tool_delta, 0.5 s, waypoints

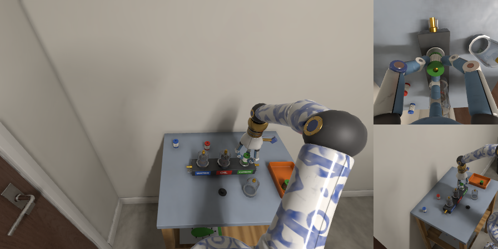R 274 656 529, -1 100 -1, -55 -1 -84, 23, tips 0 -20 146, 17 10 146, -16 9 146. Base. Camera 749, 0 65 76, 100 0 0

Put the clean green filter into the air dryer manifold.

R501500509500500500485t500511495i488491494m512491494 B500500500
